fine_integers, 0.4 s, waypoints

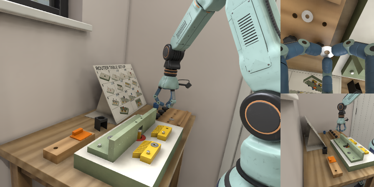R 274 -293 80, 0 -1 -100, 34 94 -1, 18, tips 0 -19 132, 15 8 132, -14 8 132. Base. Camera 167 481 312, 29 -93 -23, -94 -32 10
27354,-29273,7958,-5483,-30925,103,1838,0,-1889,13196,1481,772,13202,-1388,791,13235,0,0,0

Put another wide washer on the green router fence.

33029,-20565,9851,-8222,-30310,-45,363,0,-1402,12898,784,562,12805,-688,191,12735,-4,-1,0
